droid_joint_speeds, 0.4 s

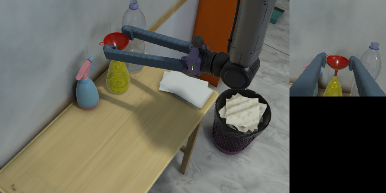R joints 74 53 133 -33 -80 -3, 469 -713 250, 74 -62 -27, -64 -77 -1, 81. Torso joints 219. Camera 528 70 1028, -11 -58 -81, -99 15 3

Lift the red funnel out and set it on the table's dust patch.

[-0.18, -0.46, 0.12, 0.15, 0.82, 0.36, 0.58, 0.000]
